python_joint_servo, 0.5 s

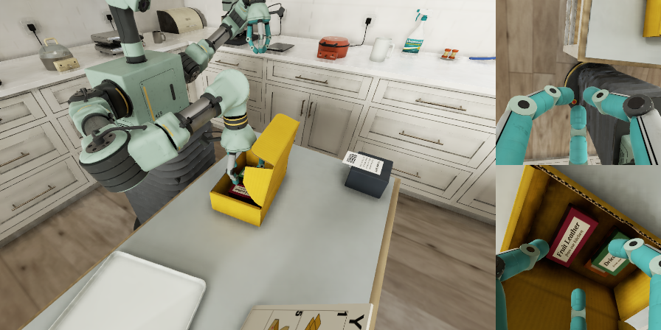R joints 96 32 -79 104 -131 126 116, 496 -136 121, 9 0 -100, -3 100 0, 71, tips 0 -43 147, 38 22 147, -38 22 147. L joints 148 65 -101 108 -102 135 -58, 344 328 333, 18 -19 -97, 48 -84 25, 13, tips 0 15 146, 12 -7 146, -13 -7 146. Torso joints 229. Base. Camera 726 -570 555, -34 69 -64, 90 44 -1
right.servo_j([1.676, 0.564, -1.382, 1.813, -2.287, 2.191, 2.023])
right.gripper.move(0.071)
right.move_thumb(0.000, -0.043, 0.147)
right.move_index(0.038, 0.022, 0.147)
right.move_middle(-0.038, 0.022, 0.147)
left.servo_j([2.585, 1.143, -1.756, 1.892, -1.782, 2.349, -1.018])
left.gripper.move(0.013)
left.move_thumb(0.000, 0.015, 0.146)
left.move_index(0.012, -0.007, 0.146)
left.move_middle(-0.013, -0.007, 0.146)
torso.move(0.229)
base.move(0.000, 0.000, 0.000)

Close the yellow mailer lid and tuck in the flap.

right.servo_j([1.652, 0.619, -1.336, 1.838, -2.253, 2.171, 2.015])
right.gripper.move(0.025)
right.move_thumb(0.000, -0.018, 0.147)
right.move_index(0.017, 0.010, 0.147)
right.move_middle(-0.017, 0.009, 0.147)
left.servo_j([2.390, 1.065, -1.682, 1.769, -1.637, 2.214, -0.609])
left.gripper.move(0.055)
left.move_thumb(0.000, 0.036, 0.146)
left.move_index(0.031, -0.017, 0.146)
left.move_middle(-0.031, -0.017, 0.146)
